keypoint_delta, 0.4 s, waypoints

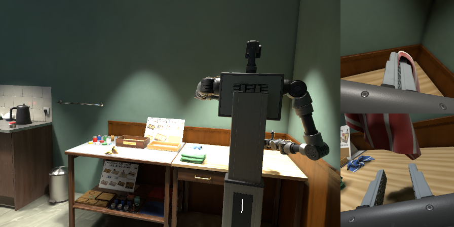R 735 411 1855, -23 10 97, 97 0 23, 38. L 660 109 1993, 58 19 79, 78 15 -61, 2. Base. Camera 1423, 0 12 99, 100 -3 0

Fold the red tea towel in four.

R494500499508500504508500500 L506500499499502500493498504 B500500500
